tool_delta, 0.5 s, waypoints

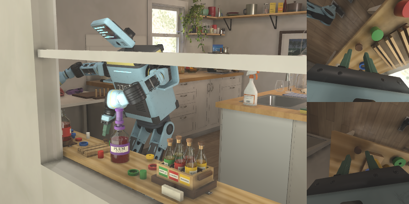R -851 530 2437, -1 100 0, 96 1 -27, 44. L -288 530 1884, -20 98 5, -26 0 -96, 36. Base. Camera 599, 0 18 98, 100 0 0

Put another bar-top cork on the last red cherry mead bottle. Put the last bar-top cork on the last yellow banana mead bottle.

R502501540 L506502537500499501500 B500500500
